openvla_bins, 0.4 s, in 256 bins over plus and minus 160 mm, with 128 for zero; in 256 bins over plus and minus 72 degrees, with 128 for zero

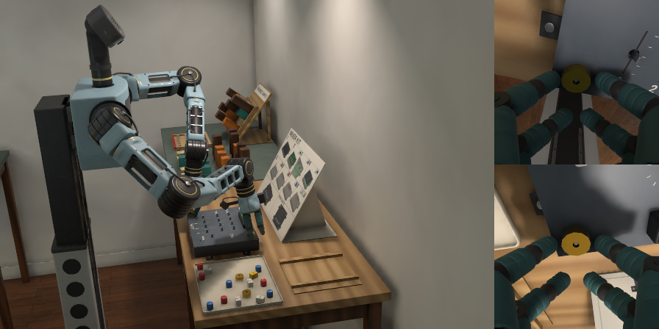R 30 213 1877, 24 91 34, -2 -34 94, 31, tips 18 -24 131, 19 23 132, -19 14 129, -19 -14 129. L -207 162 2053, -14 96 25, 43 29 -86, 29, tips 18 23 131, 19 -22 131, -19 -11 127, -19 11 127. Base. Camera 902, -4 -94 -34

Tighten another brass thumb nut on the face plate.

122 123 137 125 49 99 68 128 129 128 128 127 128 128 130 128 128 126 128 137 128 121 124 48 99 69 128 128 129 128 127 128 128 120 131 128 136 131 128 128 128
